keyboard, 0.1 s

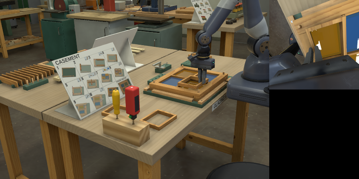R 324 554 1449, 0 100 -2, -79 1 61, 9. Base. Camera 642, -2 38 93, 100 4 0

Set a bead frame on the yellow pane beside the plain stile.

> f2 k1 x9
